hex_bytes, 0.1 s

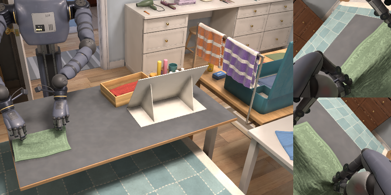R -544 931 1114, 1 100 0, 69 0 -72, 0, tips 15 38 125, 25 49 125, 6 52 126, -10 43 56, -22 42 51. L -393 931 1188, -1 100 0, -14 0 99, 0, tips 16 -37 125, 26 -48 125, 6 -49 125, -10 -43 56, -22 -42 51. Base. Camera 1004, 2 53 85, 100 -3 0

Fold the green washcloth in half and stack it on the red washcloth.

7FE8007AE800800800FFF8008008008008008008008008008008008008008008007FD8097BB800800800FFF800800800800800800800800800800800800800800800800800800
